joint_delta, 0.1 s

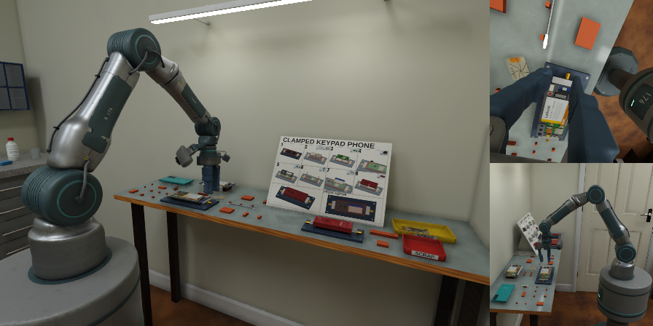R joints 6 27 105 -4 52 -93, 535 -69 66, -8 -5 -100, -100 0 8, 32. Torso joints 29. Base. Camera -332 -635 405, 88 42 -22, 43 -90 1

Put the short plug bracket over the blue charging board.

R540539442465535481500
